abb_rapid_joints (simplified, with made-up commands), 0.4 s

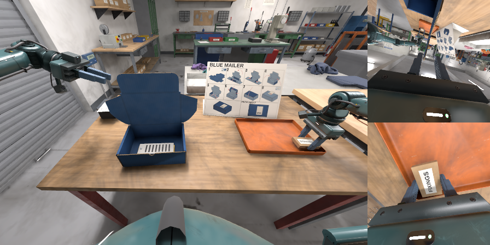R joints 102 74 -115 69 -82 78 -89, 439 -577 29, -1 0 -100, 99 -13 0, 54. L joints 107 46 -107 52 -8 89 98, 561 241 289, -4 -94 -35, 100 -2 -7, 31. Torso joints 309. Base. Head -4 40. Camera 114 -6 446, 76 -5 -64, -7 -100 0
T_ROB_R: MoveAbsJ [101.7,74.4,-115.2,69.2,-82.1,78.4,-89.1], v10, fine, tool0;
T_ROB_R: g_MoveTo 53.7;
T_ROB_L: MoveAbsJ [106.6,46.4,-107.4,52.3,-8.3,89.3,97.6], v10, fine, tool0;
T_ROB_L: g_MoveTo 31.4;
Set_torso [308.9];
Set_base [0.0,0.0,0.0];
Set_head [-4.0,40.0];

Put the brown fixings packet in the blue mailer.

T_ROB_R: MoveAbsJ [107.5,77.5,-111.4,83.3,-85.9,86.5,-77.4], v200, fine, tool0;
T_ROB_R: g_MoveTo 51.0;
Set_base [0.0,0.1,0.0];
